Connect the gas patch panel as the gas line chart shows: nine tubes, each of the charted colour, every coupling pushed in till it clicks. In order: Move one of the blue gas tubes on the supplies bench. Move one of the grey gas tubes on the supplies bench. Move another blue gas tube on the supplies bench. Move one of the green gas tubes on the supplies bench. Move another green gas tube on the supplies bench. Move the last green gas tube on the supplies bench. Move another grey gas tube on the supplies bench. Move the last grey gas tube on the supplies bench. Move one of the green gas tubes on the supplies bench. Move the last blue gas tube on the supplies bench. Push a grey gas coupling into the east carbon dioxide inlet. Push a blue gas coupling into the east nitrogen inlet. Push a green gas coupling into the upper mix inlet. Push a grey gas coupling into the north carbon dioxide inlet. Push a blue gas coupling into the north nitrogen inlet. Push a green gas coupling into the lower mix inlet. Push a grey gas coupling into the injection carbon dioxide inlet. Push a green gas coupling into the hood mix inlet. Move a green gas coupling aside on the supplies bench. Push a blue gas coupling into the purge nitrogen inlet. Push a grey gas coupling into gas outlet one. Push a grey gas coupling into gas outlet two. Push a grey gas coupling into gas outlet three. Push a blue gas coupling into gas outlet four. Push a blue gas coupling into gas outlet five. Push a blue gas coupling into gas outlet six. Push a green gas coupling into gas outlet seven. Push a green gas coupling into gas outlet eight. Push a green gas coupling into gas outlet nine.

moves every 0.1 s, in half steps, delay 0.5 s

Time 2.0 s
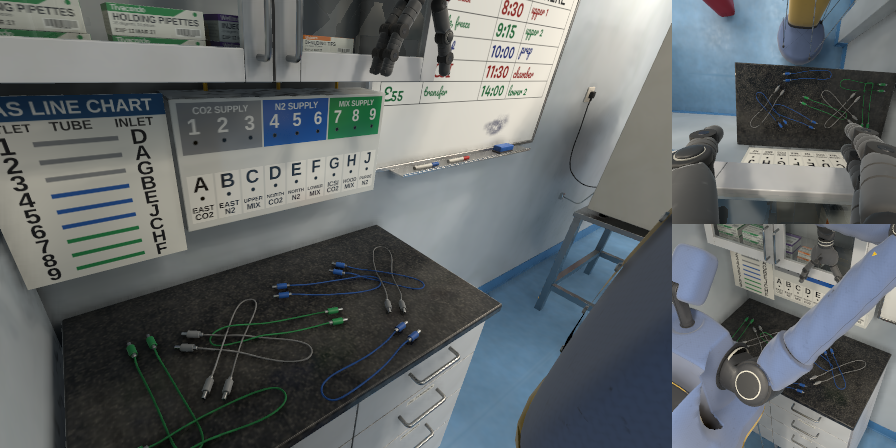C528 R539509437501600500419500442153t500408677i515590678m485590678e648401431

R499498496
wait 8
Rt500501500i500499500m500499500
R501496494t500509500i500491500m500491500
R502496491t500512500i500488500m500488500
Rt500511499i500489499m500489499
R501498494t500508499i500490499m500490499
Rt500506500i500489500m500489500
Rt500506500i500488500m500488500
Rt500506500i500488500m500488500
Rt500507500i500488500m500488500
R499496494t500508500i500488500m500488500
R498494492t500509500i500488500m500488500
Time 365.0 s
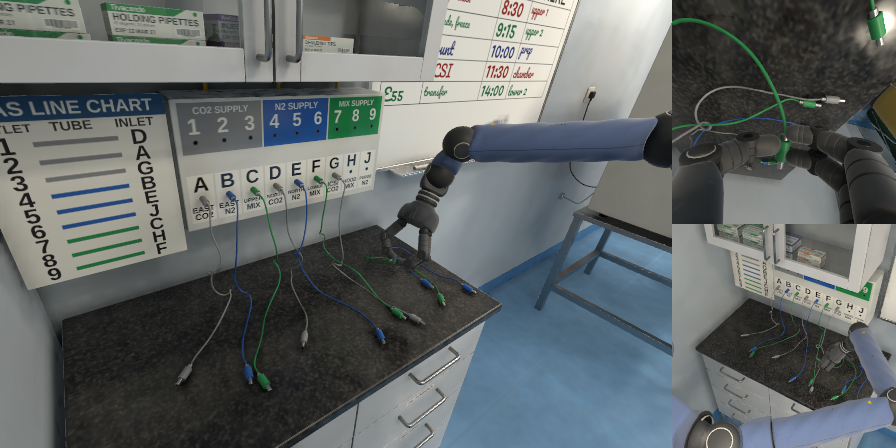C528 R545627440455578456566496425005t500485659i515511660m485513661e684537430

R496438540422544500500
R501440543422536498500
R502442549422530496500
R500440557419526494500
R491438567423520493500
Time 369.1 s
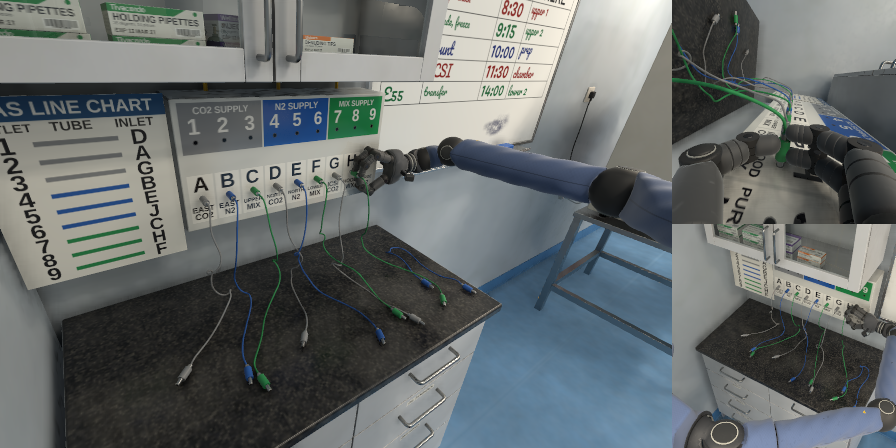C528 R518587487415508449498401488005t500485659i515511660m485513661e668565433

R496498503
R493498507
R492498510
R492498510
R490498512
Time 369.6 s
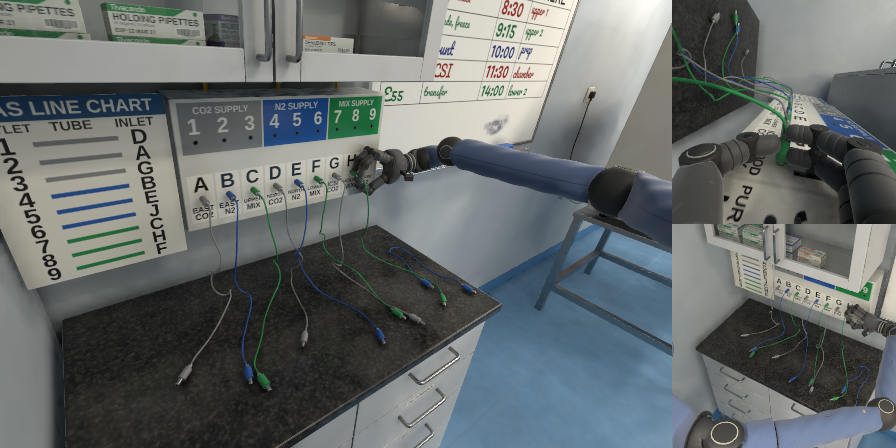C528 R518587487415508449498401488005t500485659i515511660m485513661e668565433

R490496510
R491496508
hold
hold
hold
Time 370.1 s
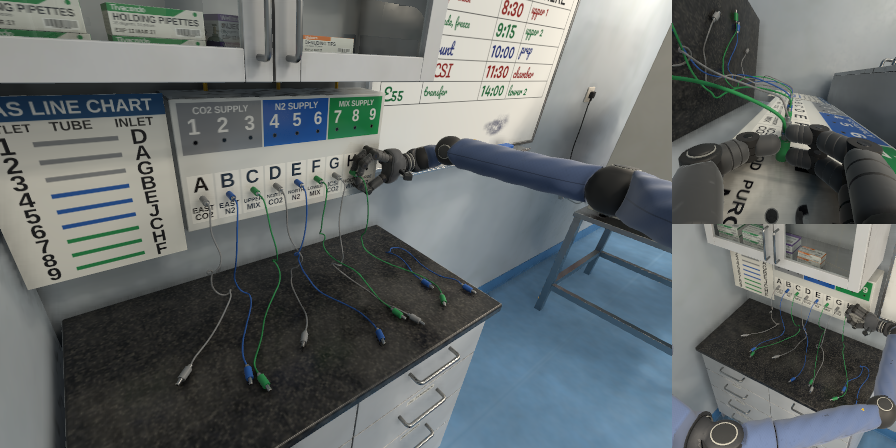C528 R517587489415508448498401488005t500485659i515511660m485513661e664565433

R495496505t500517489i500487493m500484491
R496496501t500508494i500496496m500494495
R498496500t500496499i500507499m500505498
R498496498t500492501i500510500m500508499
R500496498t500491502i500511502m500508500
R504494497t500494501m500508501
R514492499t500499499i500503500m500507501
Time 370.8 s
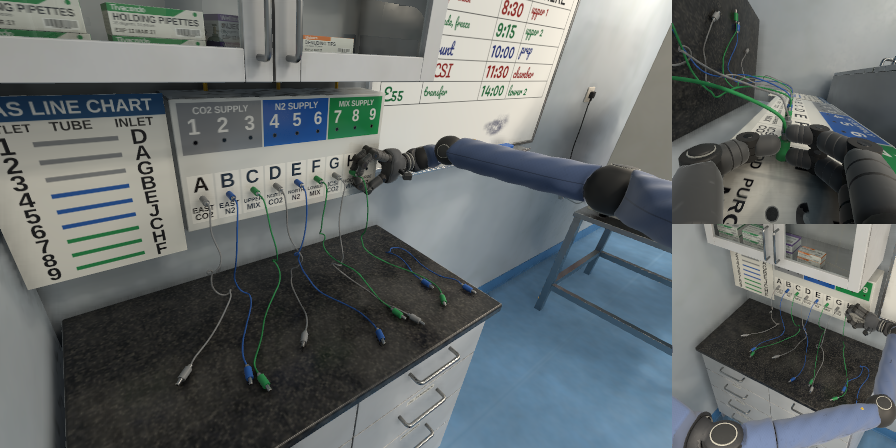C528 R517587489415508448498401488005t500485659i515511660m485513661e664565433

R527492501i500499500m500506501
R544496497
R556500486i500499500m500499500
R570504465m500497500
R578510443504498501500e595506476
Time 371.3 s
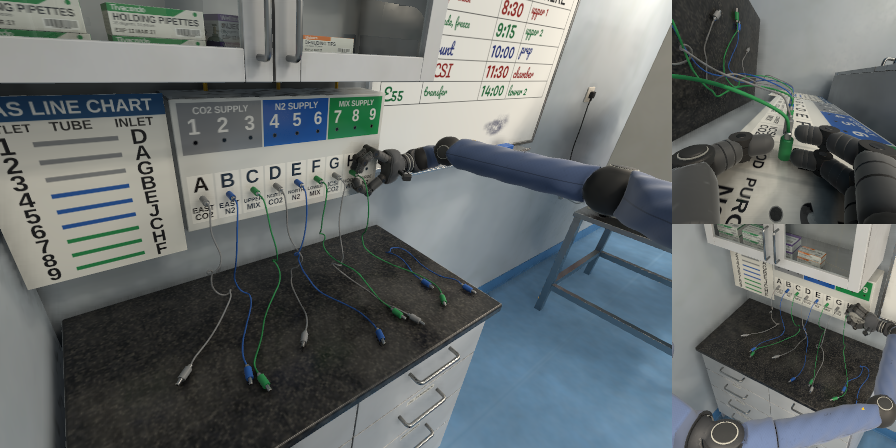C528 R517587490415508449498401488023t500476659i515523660m485521659e666565433

R576518423523496503500m500498500
R565530409544492507500
R545534413561488510500
R528538427569484510500
R518538439573480509500
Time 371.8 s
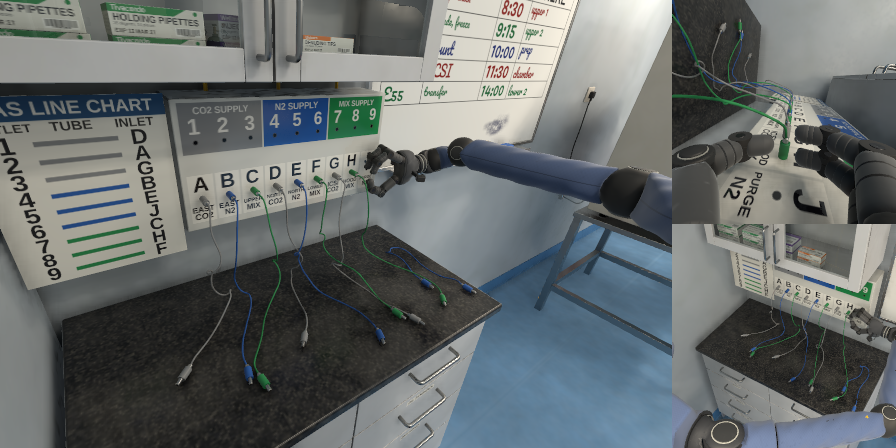C528 R531588486414508449498401488023t500477658i515522660m485523660e684565430

R517538445573476507500
R518536449573470507500
R521536451575466507500
R523536452577460505500
R526536456576454503500
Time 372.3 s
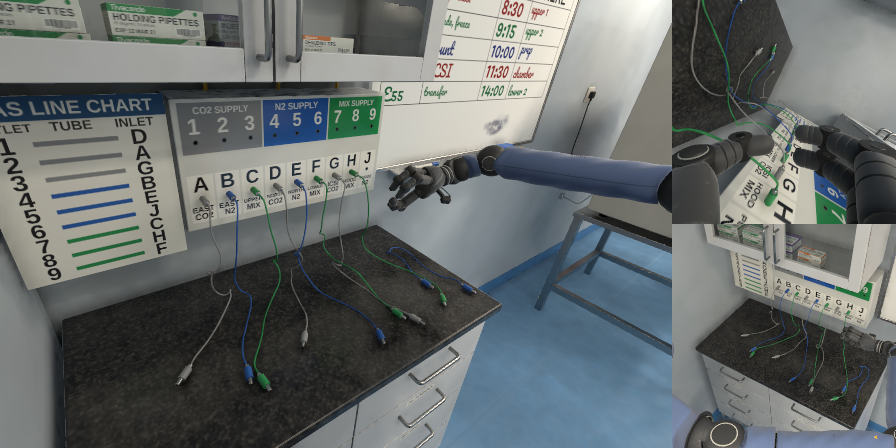C528 R545597467417525449509417445022t500477658i515522660m485522660e702554425

R528534459576450501500
R531536463573446499500e480444504
R536532468569440498500e475442505
R539530472566436495500e469444506
R544528475563434491500e468448504
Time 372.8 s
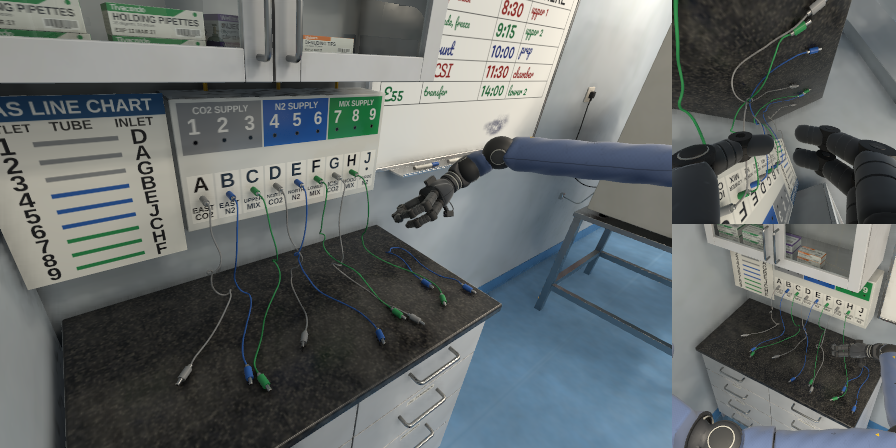C528 R551609455428550452537470412022t500477658i515522660m485522660e704542423

R549524478559432490500e468460504
R552522483554428487500e465466507
R554518487550424484500
R555516491545422481500
R556514495542422477500
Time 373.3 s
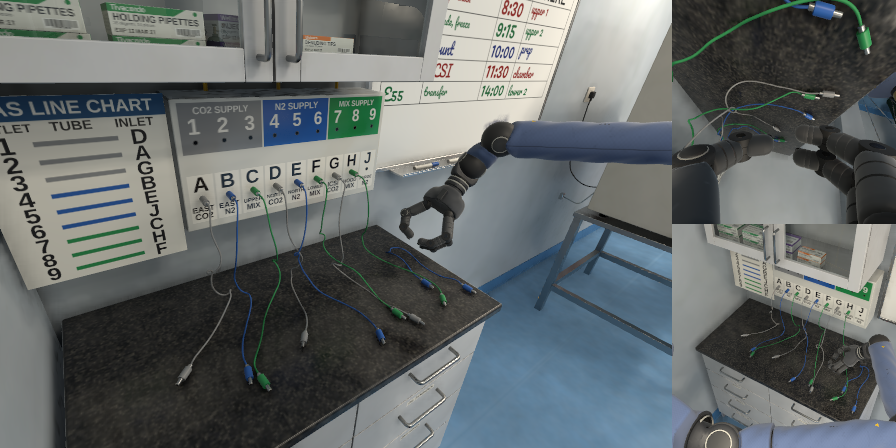C528 R562619447450577461578520440022t500477658i515522660m485522660e701529423

R556514495538424476500e456450503
R553514497530430476500
R545518499522440477500
R531526500515458483500
R514528499508476490500
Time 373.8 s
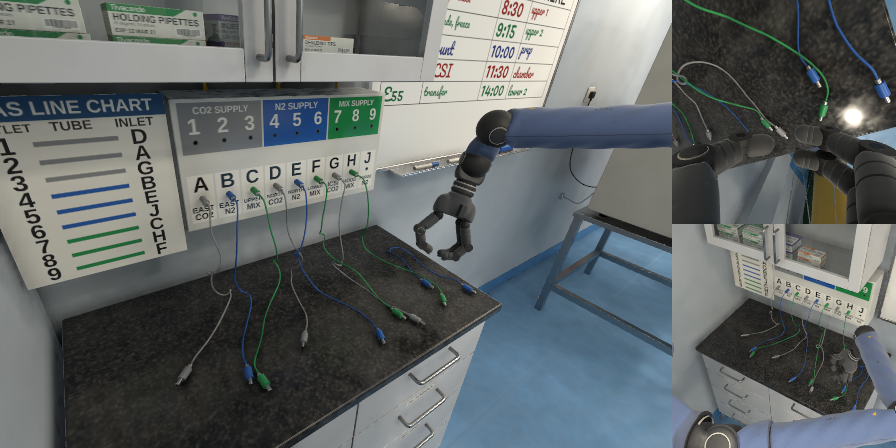C528 R577626445479595477596524512022t500477658i515522660m485522660e694520424

R505518497503490493500
hold
hold
R497504495500514500500
R497516495500530502500
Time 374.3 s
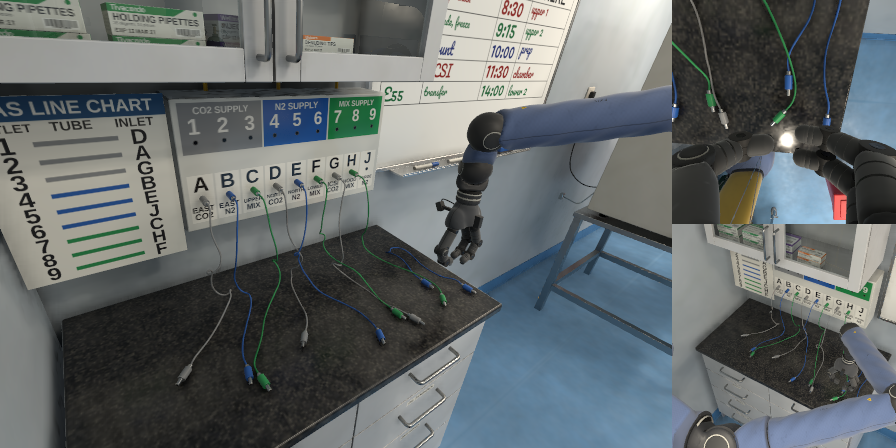C528 R589632446503600494578502562022t500477658i515522660m485522660e687513424

R494530493500544502500
R493540493500554500500e498526509
R490554492500560500500e492528510
R490564492502562500500e496540511
R494570491500552502500e504562511
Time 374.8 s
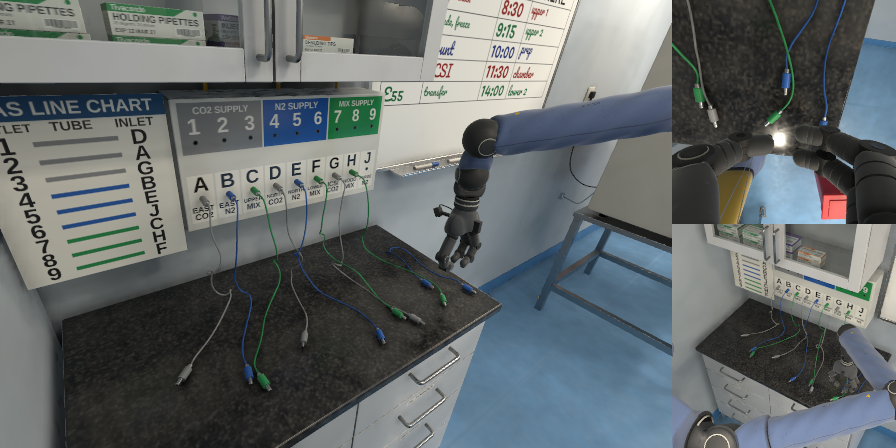C528 R589634446504600494581500559022t500477658i515522660m485522660e686515425

R496566493500538502500e506566511
R499554494500522502500
R497538496502512502500
R497524496
R499514496
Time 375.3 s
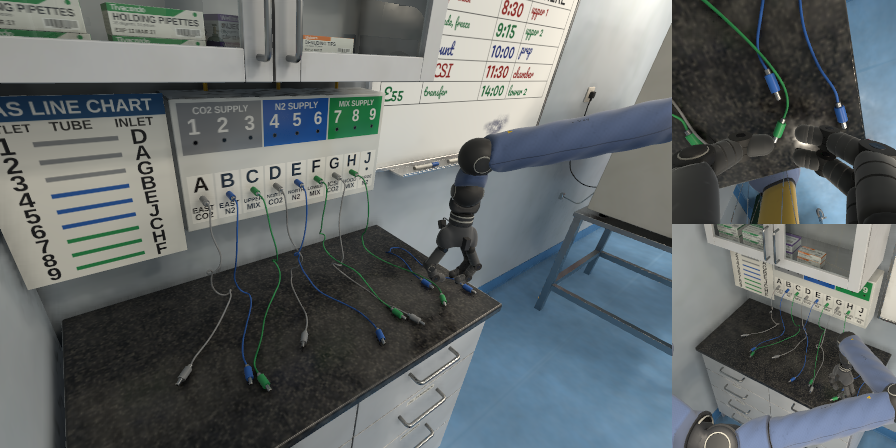C528 R587649445502600493599499513022t500477658i515522660m485522660e684524428

R502504498
R502500498
hold
hold
R499498496500502500500
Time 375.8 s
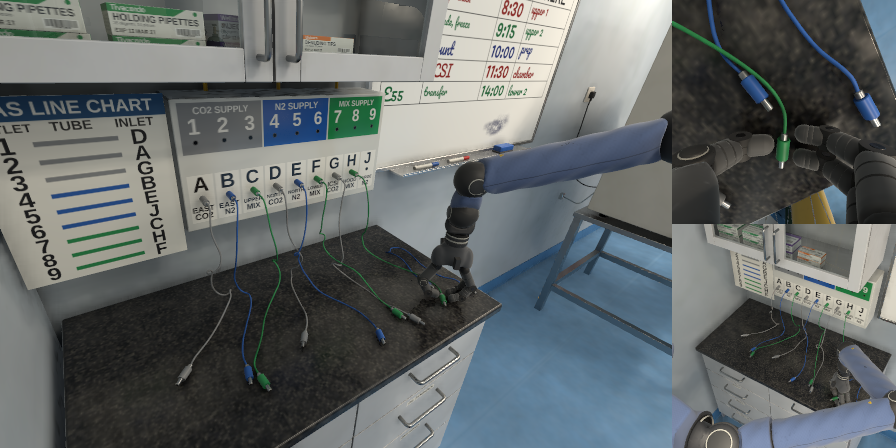C528 R587661444500600493600500497022t500477658i515522660m485522660e684531429

R499498494500504500500t500503500i500497501m500496500
Rt500504500i500496501m500495500
Rt500504500m500495500
Rt500504500i500496501m500495500
Ri500496501m500495500
Rt500498500i500496501m500499500
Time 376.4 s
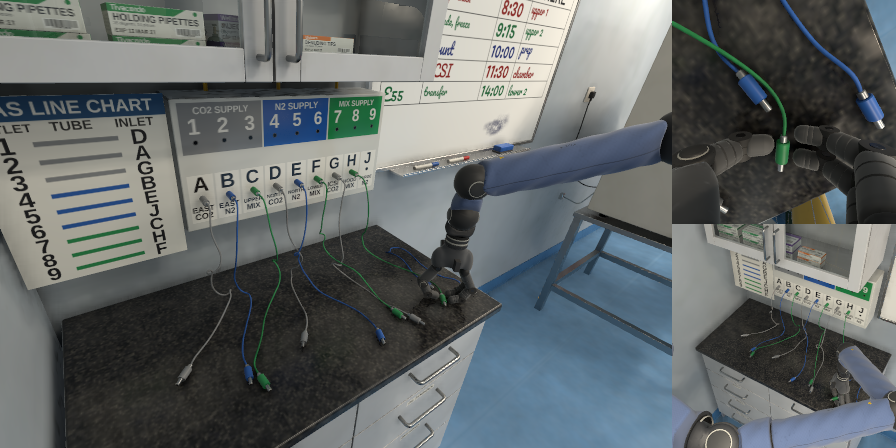C528 R587661444500600494600500497022t500477658i515521659m485522660e684531429

Ri500496501m500501500
Ri500495501
Ri500495500
Ri500495500
Rt500504499i500498499m500497499
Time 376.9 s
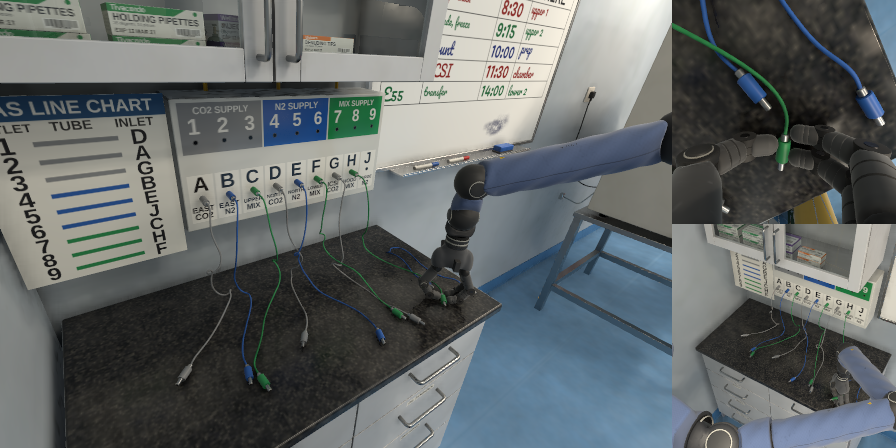C528 R587661444500600494600500496011t500482659i515515660m485515660e684531429

Rt500512495i500494497m500491496
Rt500518490i500490493m500486492
Rt500519489i500486492m500484491
Rm500485492
R500494498
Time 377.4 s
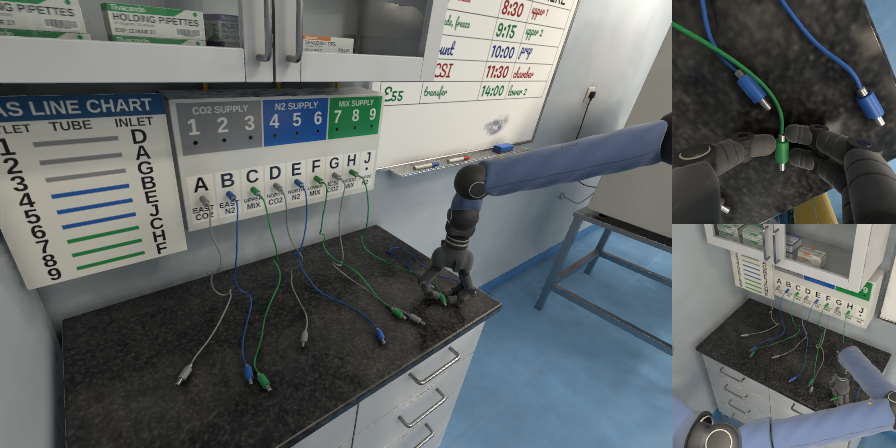C528 R587661444500600494600500496012t500479658i515509660m485516660e684531429

R500488498t500516491m500486493
R500476498t500513493i500489494m500488494
R499462496i500489495m500489495
R497442495500498500500
R489428488500494500500t500513493m500488494e503474495
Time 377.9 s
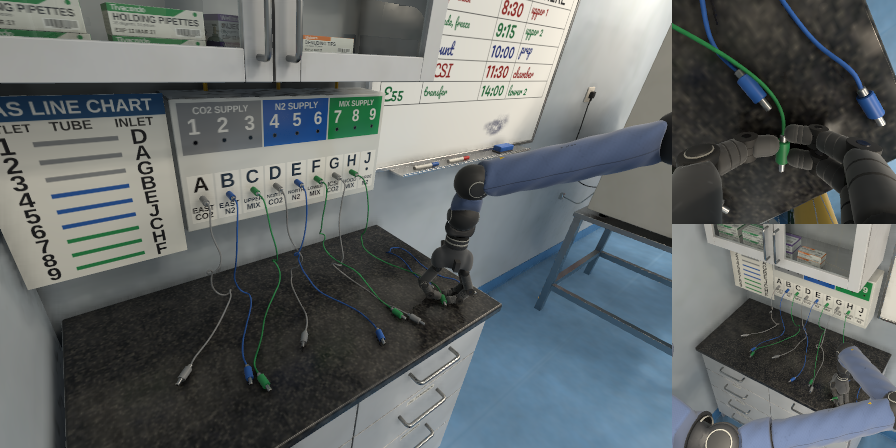C528 R587661444500600494600500496006t500483657i515510659m485514659e684531429

R465426470500482500500t500514492i500488493m500487493e478466501
R445446452500472498500t500516491i500486492m500486492e453466508
R448506456500474498500t500517490i500485491m500484492e442492514
R465564468500482498500m500485492e450518516
R485580485t500514492i500487493m500487493e464530514
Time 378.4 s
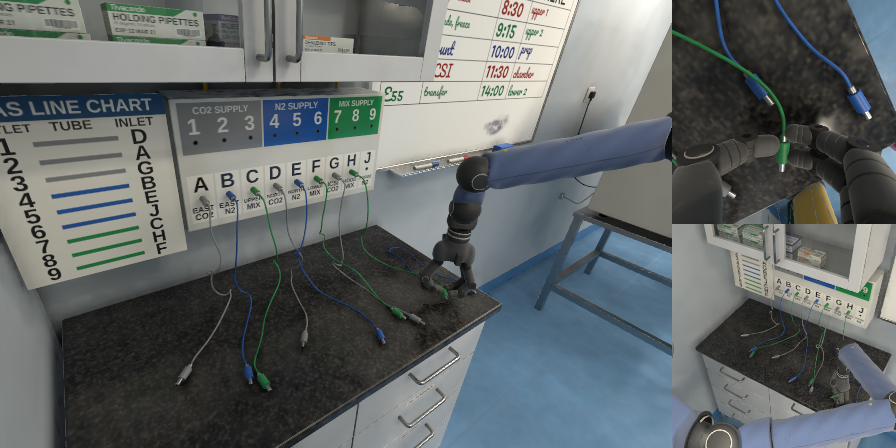C528 R586652444499600494600500497006t500483658i515510660m485514660e687527428

R496562493498496500500t500516491i500486492m500486492
R501538496t500517489i500485491m500484491
R501522496t500518489i500484491
R499508496t500513493i500490494m500489494
Rt500502498i500503498m500500498
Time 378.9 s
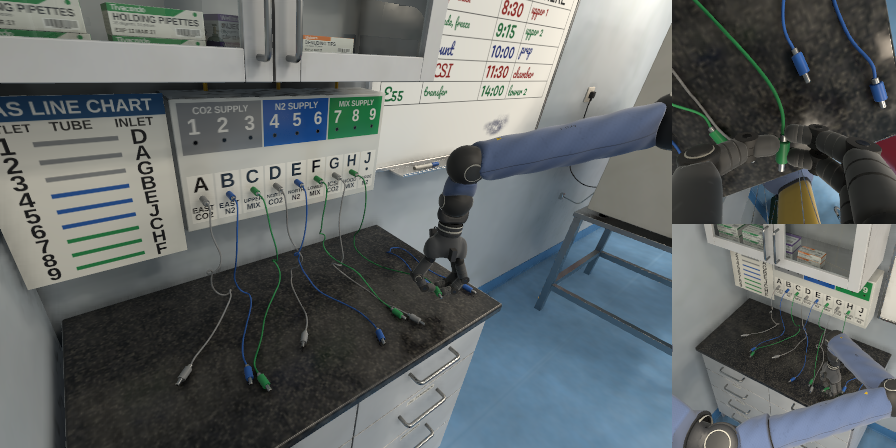C528 R576653435502600494599499515006t500484658i515510660m485514660e674526430

R500498498t500494501i500511500m500507500
Rt500493501i500512500m500507499
Rt500493502i500510501m500507500
Rt500497500i500505500m500503500
hold
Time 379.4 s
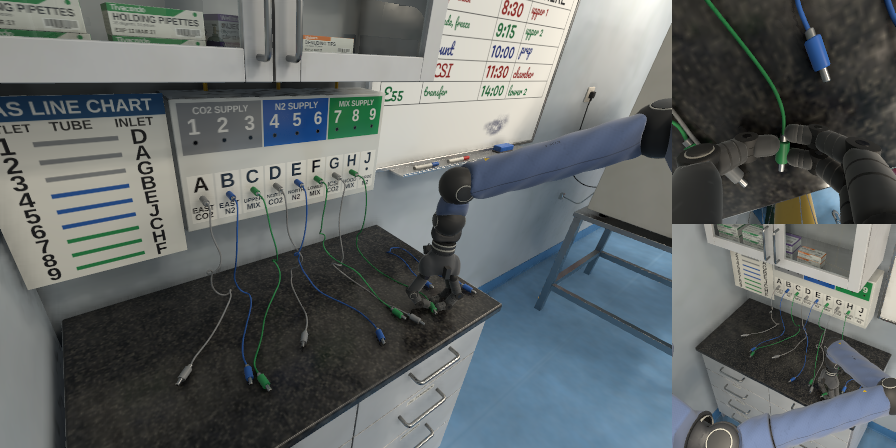C528 R576661434501600493599500516006t500483658i515510660m485514660e673529431

hold
Ri500500501
Ri500499501
hold
Rt500501500
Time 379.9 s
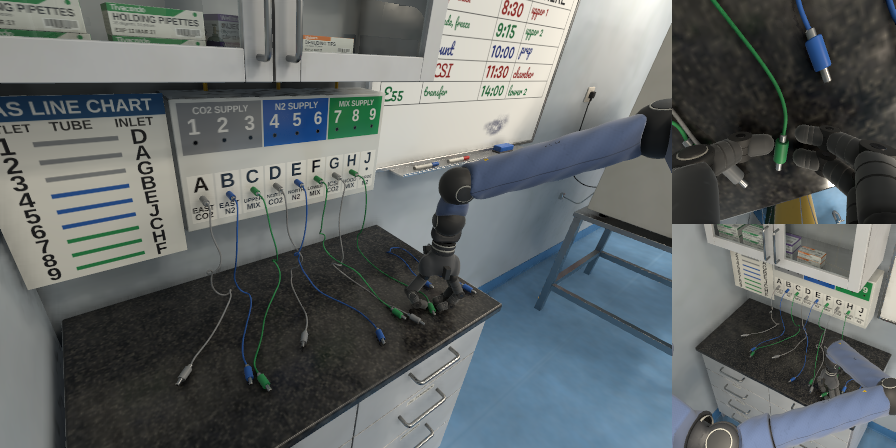C528 R576661434501600493599500516024t500476659i515522660m485522660e673529431

hold
hold
R499482496
R499460496
R500434498
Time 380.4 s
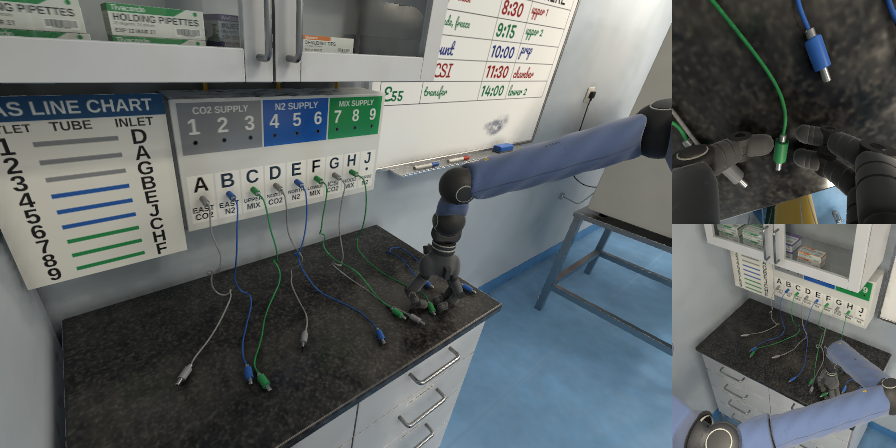C528 R576661435501600493599500516023t500476658i515522660m485522660e673529431

R504416499502496500500
R521408512502478500500e528462486
R539412529500458500500e535460483
R551432541500444498500
R554456542500440498500
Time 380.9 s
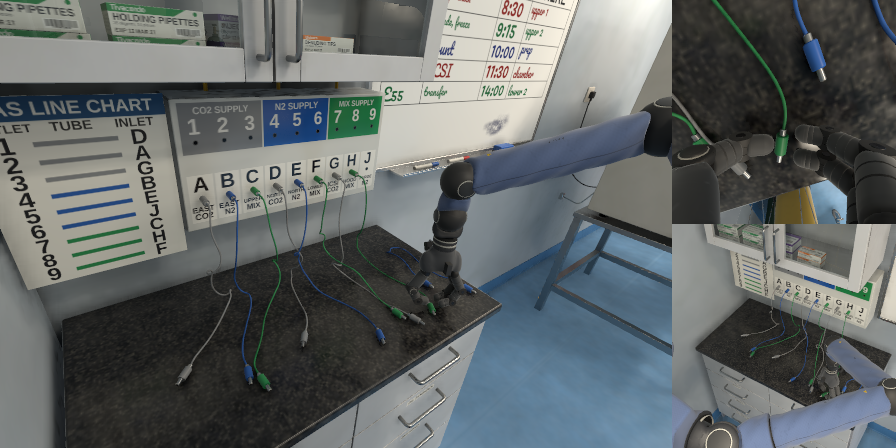C528 R576654435501600493599500516022t500477658i515522660m485522660e675526430

R544476534500450498500
R530486527500466498500
R515492511502482498500
R504494501
hold
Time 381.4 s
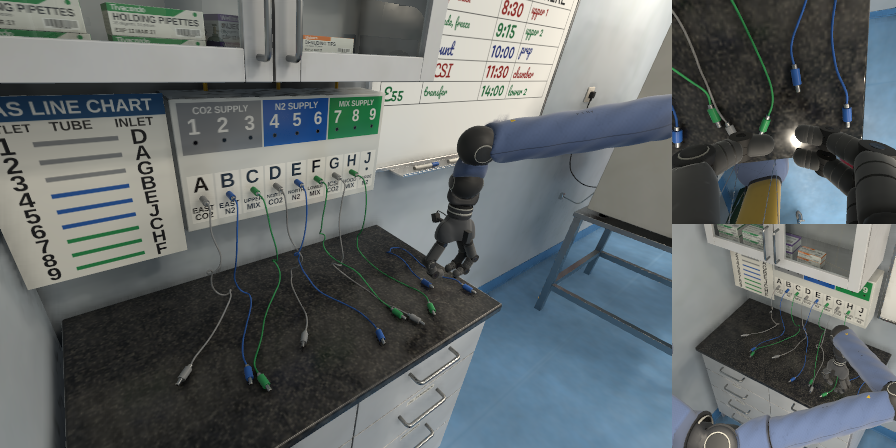C528 R585635442503600494586500551022t500477658i515522660m485522660e685518426

hold
R492508510
R480520522
R469534537e452504514
R464544544
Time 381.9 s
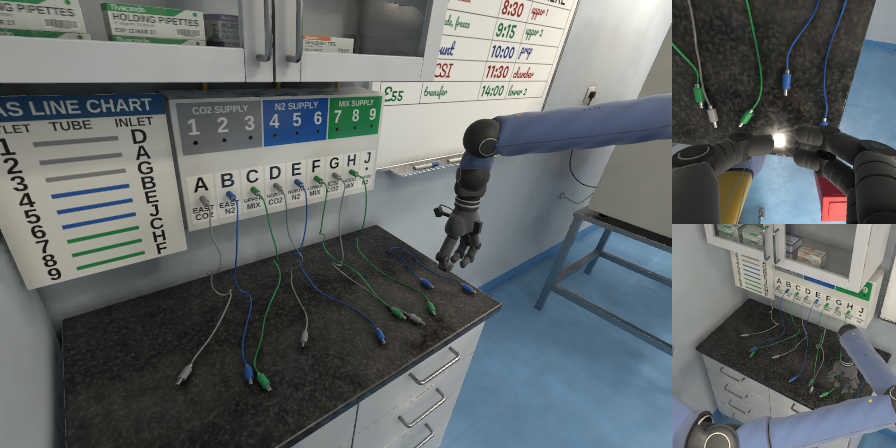C528 R590634446504600495577500564022t500477658i515522660m485522660e687518425

R464554544
R468562541
R474564534
R481562524
R488550513e478538511
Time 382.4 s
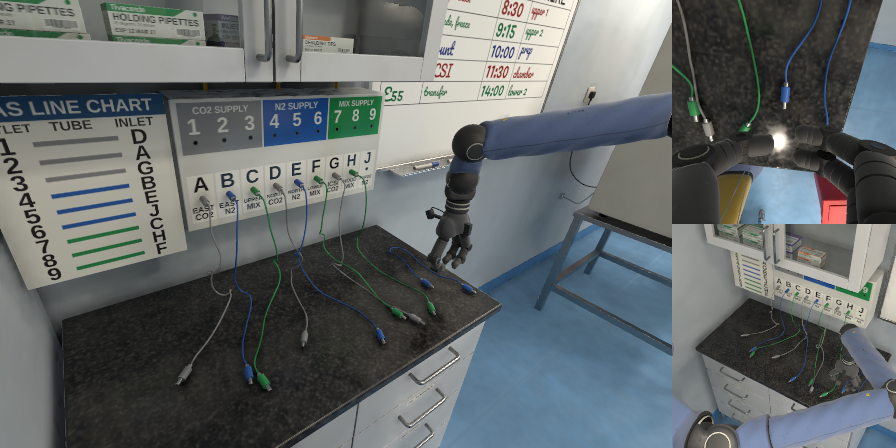C528 R584641454505600495577500564022t500477658i515522660m485522660e678518428

R495536505e494546509
R500522500
R502514498
R499506496
hold
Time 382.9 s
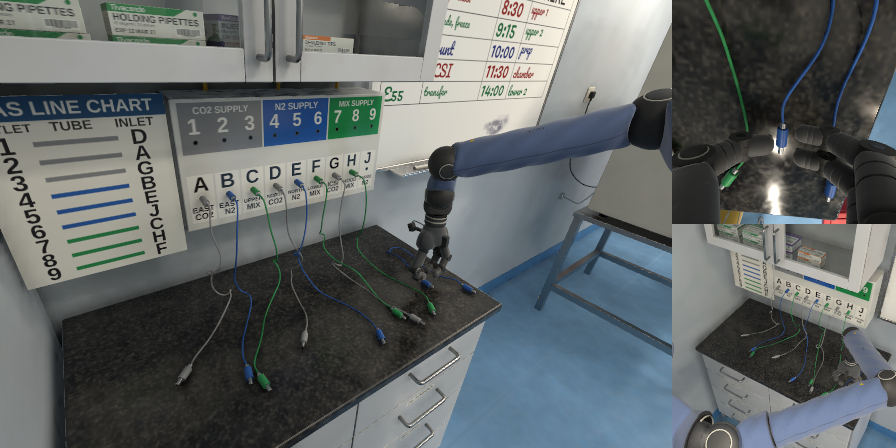C528 R577657462505600494577500564022t500477658i515522660m485522660e667526431

hold
hold
R499500494498502500500
R500500492498506500500t500504500i500496500m500496500
R500500492m500495500
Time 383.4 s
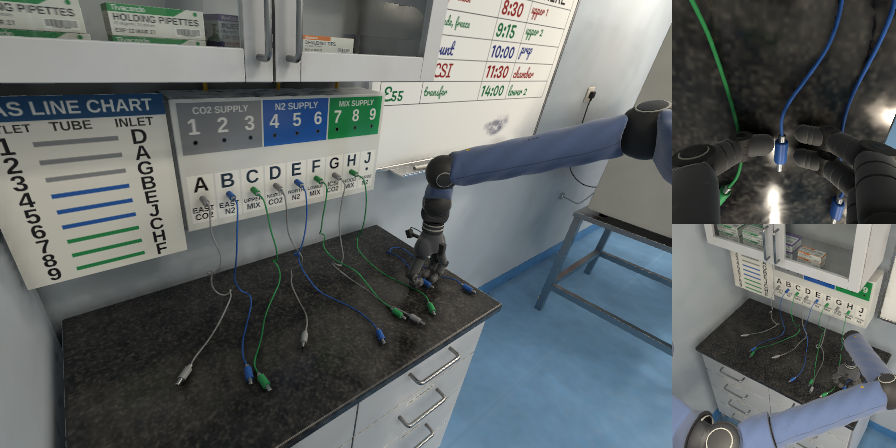C528 R577661462504600495577500564022t500477658i515522660m485522660e667530432

Rt500504500i500496501m500495500
R501498494t500503500i500496501m500495500
Rt500503500i500496501m500495500
Rt500498500i500496501m500499500
Ri500496501m500501500
Ri500496501
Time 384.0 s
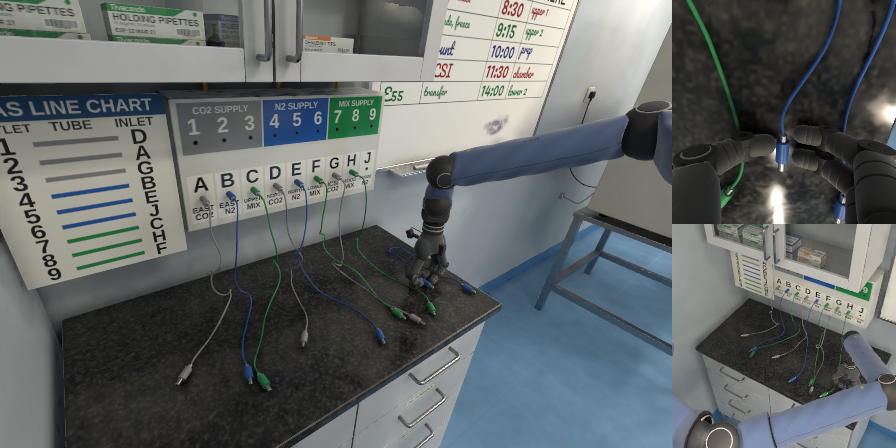C528 R577661462504600495579500562016t500481658i515518659m485519660e668530432

Ri500496501
Ri500496501
Rt500508497i500496498m500494497
Rt500515493i500492495m500489494
R499498496t500519489i500488492m500485492
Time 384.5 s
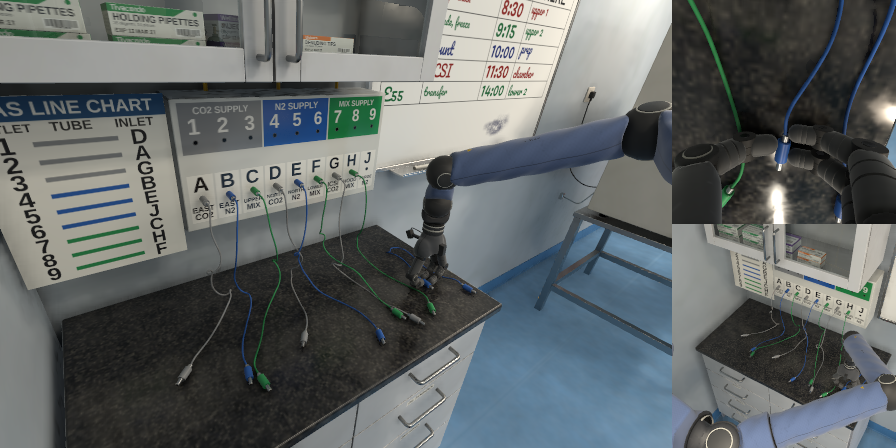C528 R577661461504600495579500562012t500480658i515513659m485516660e668530432

R499494496t500518489i500487492m500485492
R501488496t500516491i500487494m500486494
R502476498t500512493i500490495m500489495
R500460498m500489495
R500440498
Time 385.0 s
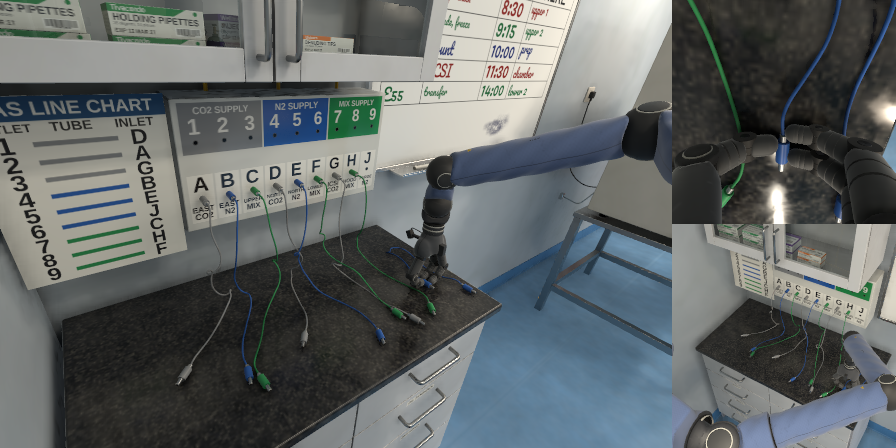C528 R577661461504600495579500562007t500483658i515511659m485515659e668530432

R499422496500504500500t500513493
R490410492495518505500i500489494m500488494
R479412486488536513500t500515491i500487493m500486493
R465438481477560519500t500517490i500486492m500485492e538510494
R457466478468576523500t500518489i500485492m500484492e546536497
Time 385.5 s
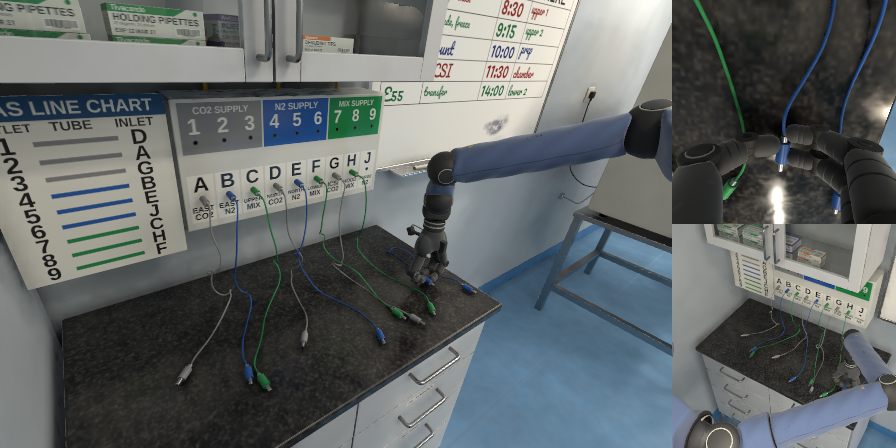C528 R577656461504600494579500562006t500484658i515511659m485514660e669528431

R453478481460582525500e548550496
R454478485455584521500e552552493
R456470487451582518500
R459464488446580517500
R464462493440576514500
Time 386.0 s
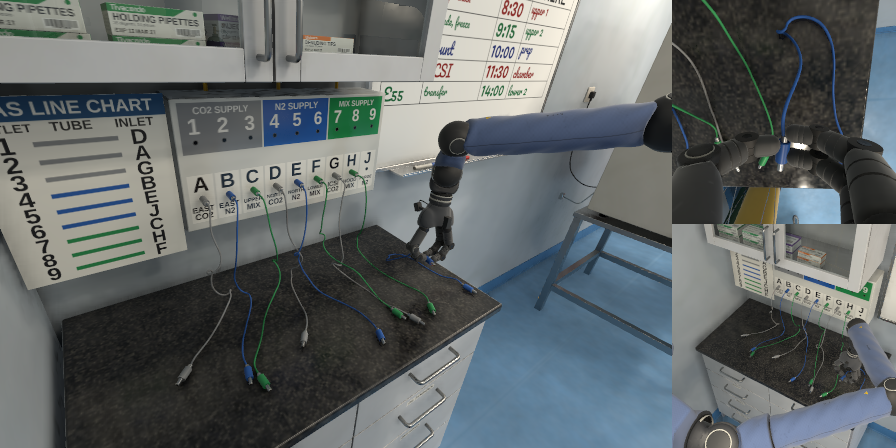C528 R571637458491598485593514533006t500484658i515511659m485514660e679527430

R469460498435574511500
R473454506430570508500
R477452509427564505500
R482450512425558501500e531544492
R487448515424554499500e530542488
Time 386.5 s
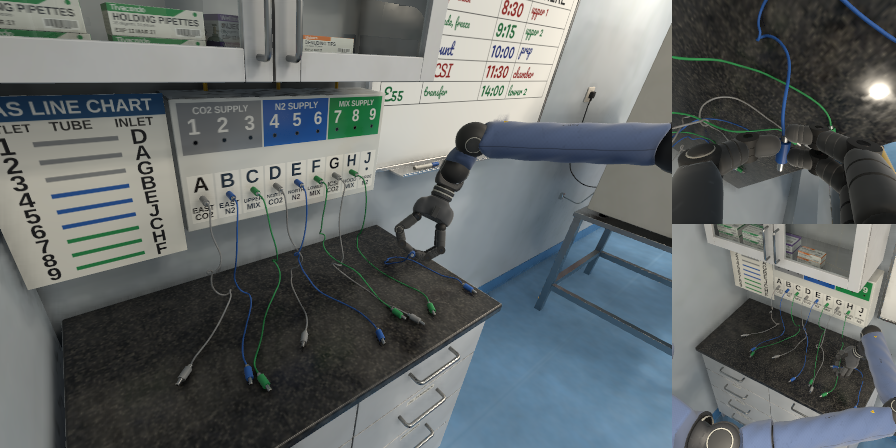C528 R559630454458584465586524454005t500485658i515510660m485514661e692540428

R492446520422548498500
R495446524422544496500
R497446527421538494500
R501446533421532494500
R500444539419526492500
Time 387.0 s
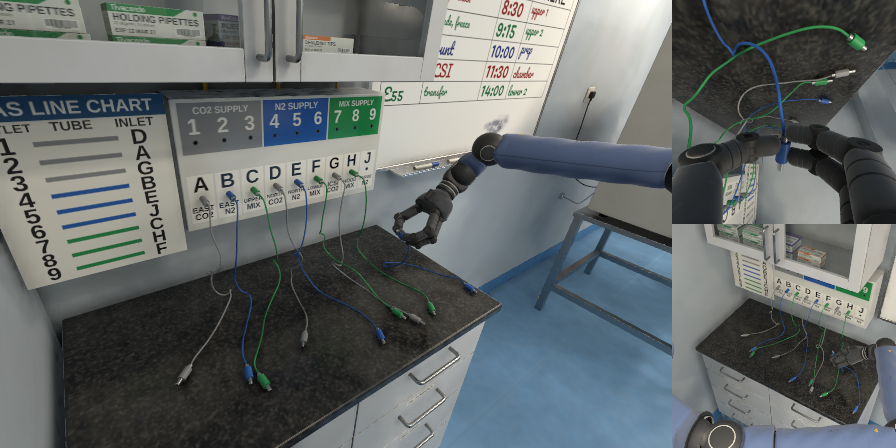C528 R552618456433557453544479413005t500485658i515510660m485514661e701551425

R497440546417522493500
R487440556421518492500
R462444575442512494500
R438452586465506497500
R431464580484502501500
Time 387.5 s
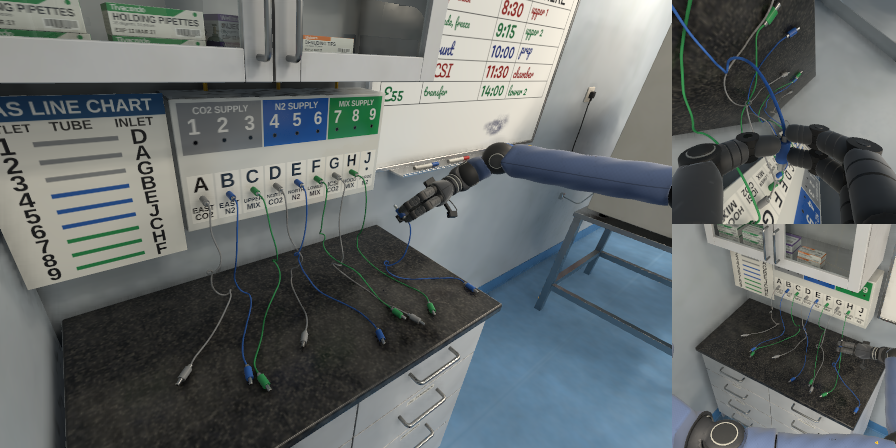C528 R551603464419529449511422439005t500485658i515510660m485514661e704562423

R441478561
R461486541
R479490527
R490494512t500516491i500486493m500485492
Rt500513493i500489494m500488493
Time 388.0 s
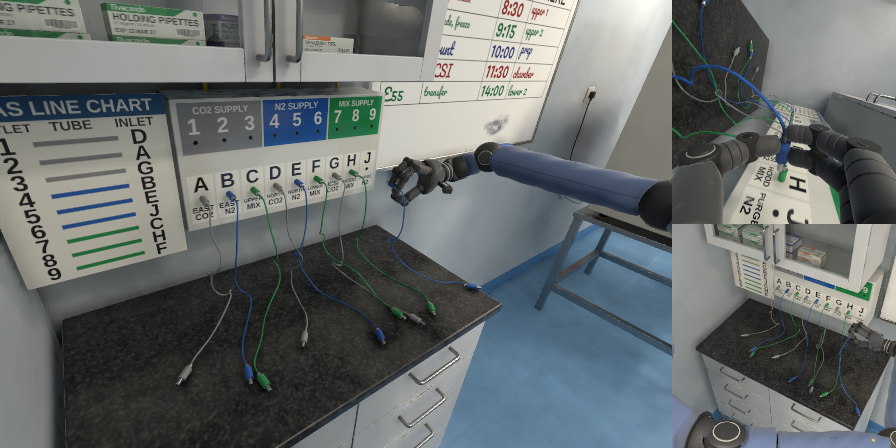C528 R540588484415508448499401485005t500485658i515510660m485514661e686568429

hold
hold
hold
hold
hold
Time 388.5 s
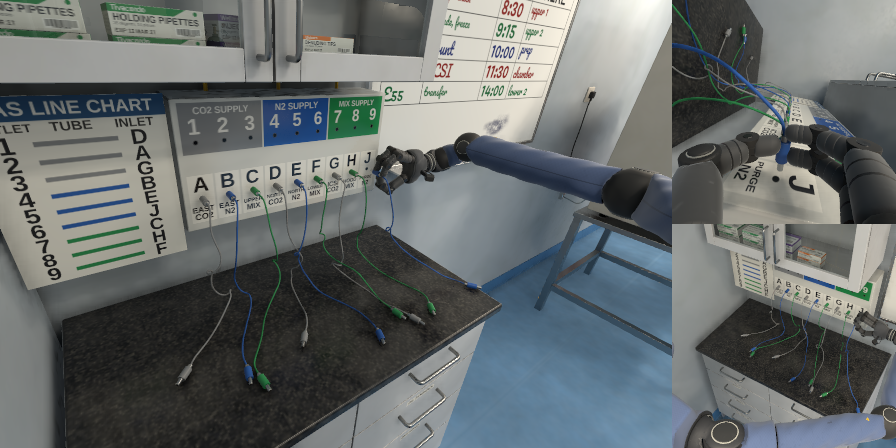C528 R534587491415508448500401485005t500485658i515510660m485514661e675565432

hold
hold
hold
hold
hold
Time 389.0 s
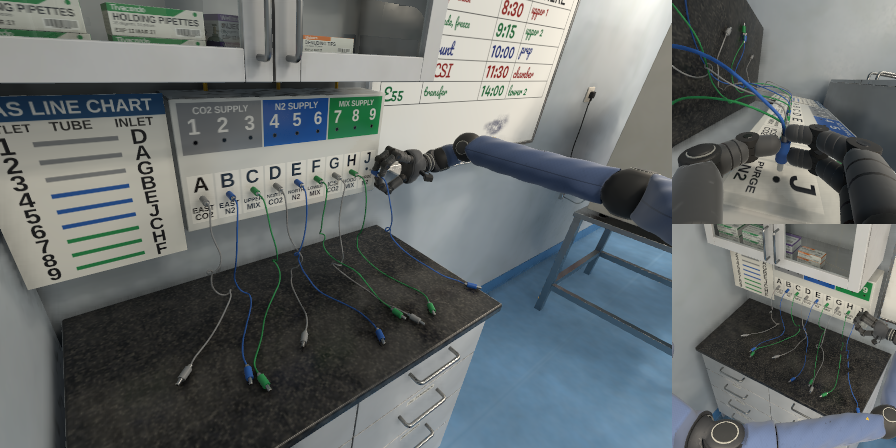C528 R534587491415508448500401485005t500485658i515510660m485514661e675565432

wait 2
R497496505495500497500
R495496513493500495500
R492496512
R491496506500500498500
R490496500
R489496498
R491496498
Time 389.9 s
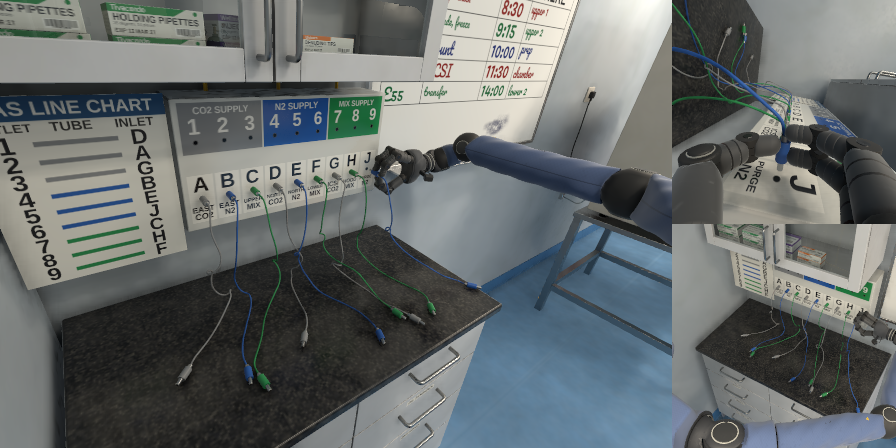C528 R533587493415508448498401488005t500485658i515510660m485514661e673565432

R494496499500502500500
R496496501t500514492i500488493m500487493
R496496503t500516491i500486492m500485492
R496496503t500514492i500488493m500487493
R496496503t500516491i500486492m500486492
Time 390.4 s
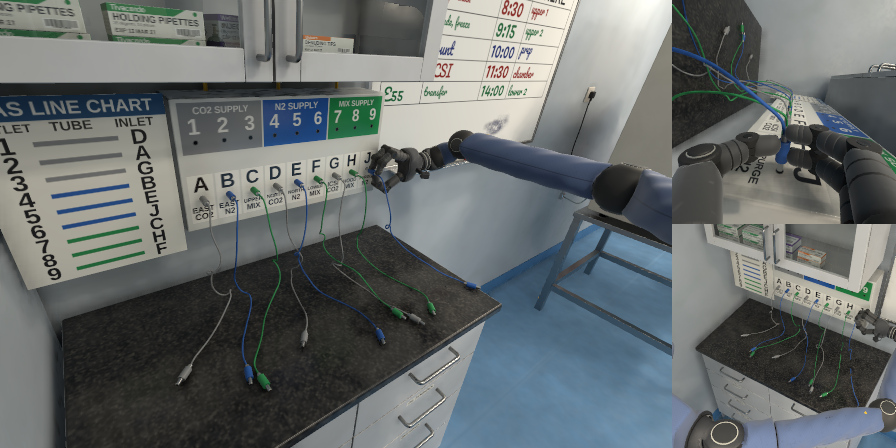C528 R531587494415508448497401489005t500485658i515510660m485514661e669563433

R498496502t500517489i500485491m500484491
Rt500518489i500484491m500483491
hold
hold
hold
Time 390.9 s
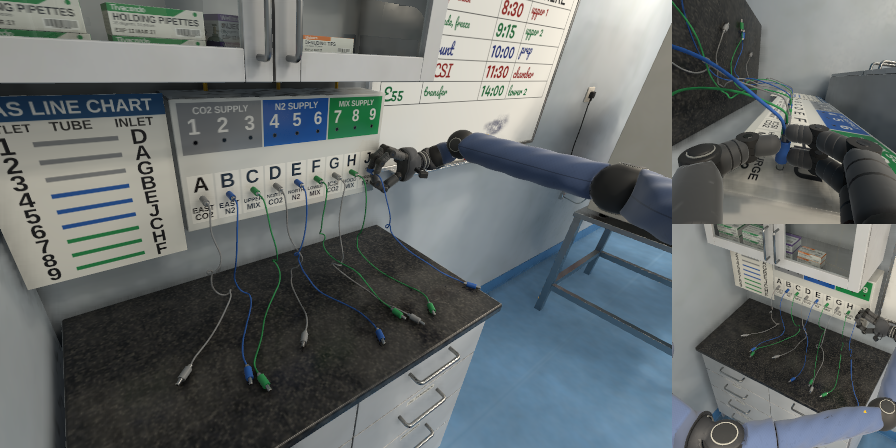C528 R531587495415508449497401489005t500485658i515510660m485514660e668563433

R496498501
R493498506
R491496508
R490498510
R490498510
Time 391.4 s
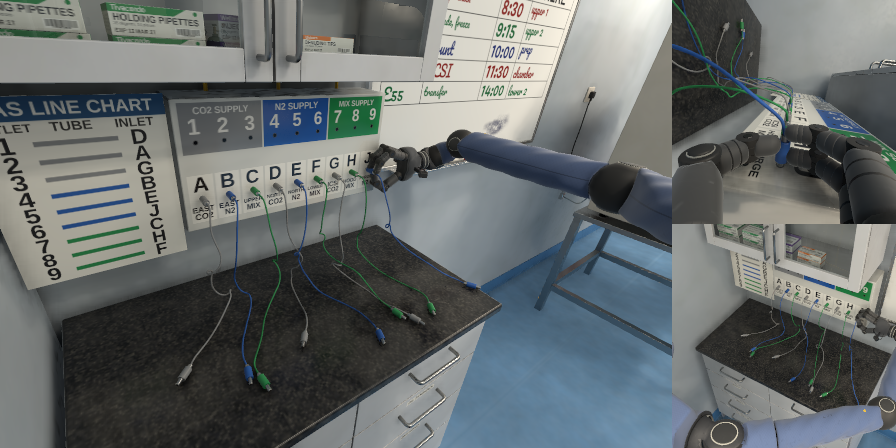C528 R530587496415508449497401489005t500485658i515510660m485513661e668563433

R490498510
hold
R491496506
hold
hold
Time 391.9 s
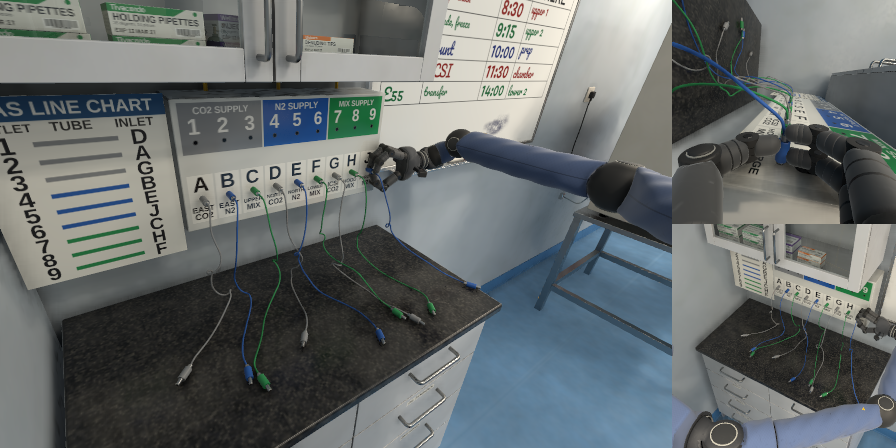C528 R530587497415508449497401489005t500485658i515510660m485514661e664562434

hold
hold
R495496503t500517490i500486492m500485491
R496496501t500507495i500496496m500494495
R498496500t500496500i500507499m500504498
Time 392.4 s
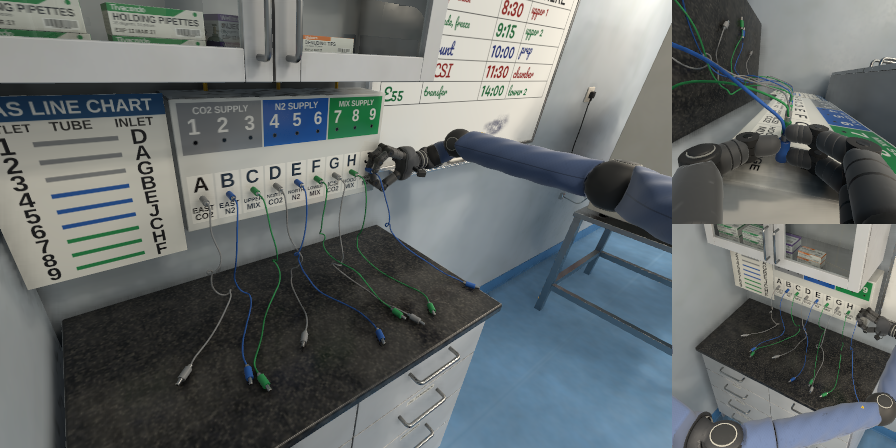C528 R530587498415508449497401489005t500485658i515510660m485513661e664562434

R498496498t500492501i500511500m500508499
R500494498t500492502i500511501m500508500
R505492495t500494501i500509501m500507501
R516492497t500498500i500503501m500507502
R526494499t500500499i500499500m500505501
R543498491m500501500
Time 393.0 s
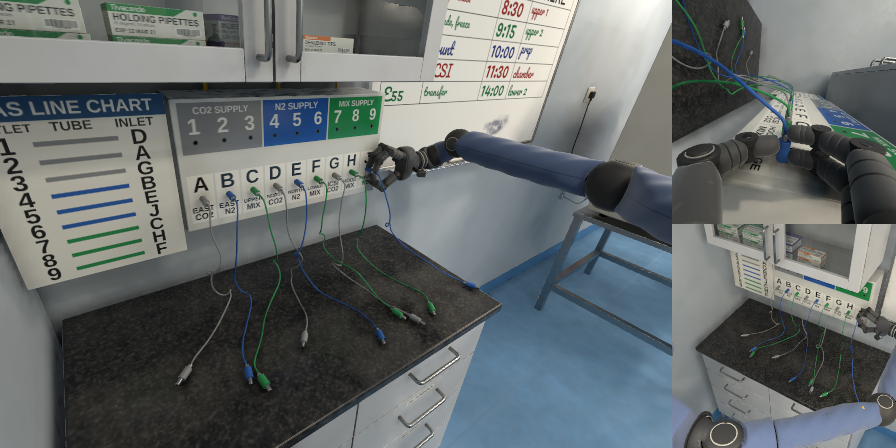C528 R529587498414508449497401489013t500481658i515516659m485517659e664562434

R559500478t500501500m500498500
R573502456
R580506434m500498500e608522472
R576512411506498501500
R561518391515496501500
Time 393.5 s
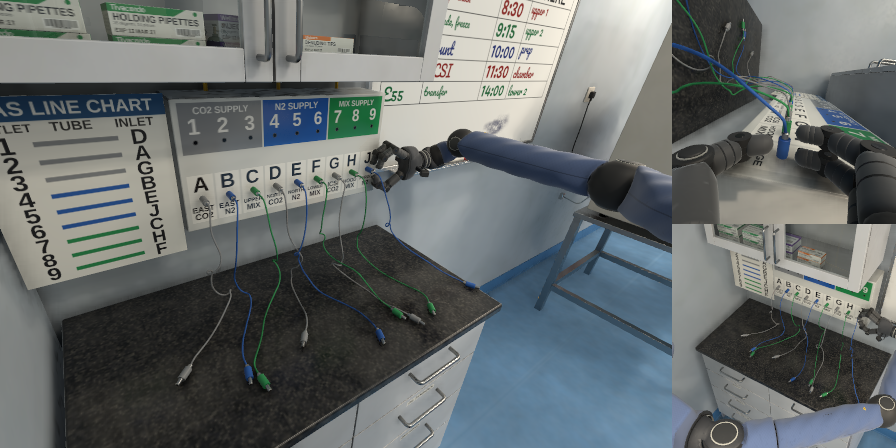C528 R535587498414508449497401489025t500476658i515522660m485525660e669562433

R518528380533494501500
R475536379549490502500
R441542383562486502500
R429544392567482500500
R420546398569476500500
